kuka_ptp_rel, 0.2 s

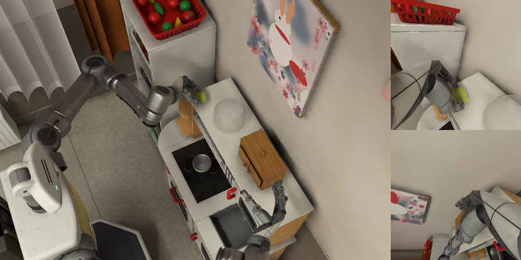R joints 38 27 20 121 71 -81 102, 650 -234 1211, 14 98 13, 93 -9 -36, 104, tips 9 -10 133, 25 112 135, 7 113 135, -11 113 131. L joints 55 56 -49 127 31 -109 148, 674 255 1031, 59 -26 -76, -32 -95 7, 23, tips 14 -20 134, 16 -71 135, 7 -48 69, -11 -45 61. Torso joints 665. Camera 283 -576 2450, 20 43 -88, 90 -43 -1

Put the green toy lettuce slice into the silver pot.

R: PTP_REL {A1 -0.06, A2 -0.03, A3 0.02, A4 -0.08, A5 0.01, A6 0.04, A7 -0.12}
L: PTP_REL {A1 -2.05, A2 3.05, A3 5.28, A4 6.95, A5 8.31, A6 -0.37, A7 -1.19}
L: GRIP(8.5)
L: SET_thumb({thumb_x 0.0, thumb_y 1.5, thumb_z 0.5})
L: SET_index({index_x -0.2, index_y -0.3, index_z 0.5})
